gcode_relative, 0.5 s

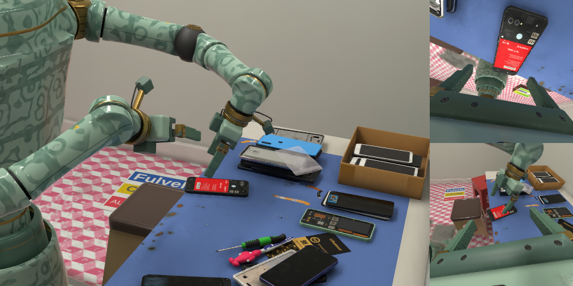R 511 -36 194, 20 86 -47, 96 -7 27, 110. L 541 140 66, -39 -11 -91, 29 -96 -1, 110. Camera 1006 -1173 753, -30 86 -42, 94 35 4

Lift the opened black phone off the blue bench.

T1 G91 G1 X-0.5 Y0.0 Z0.0 A-0.1 B0.2 C0.1 S110.0
T2 G91 G1 X16.4 Y-6.2 Z-19.6 A0.0 B0.0 C-0.5 S92.0
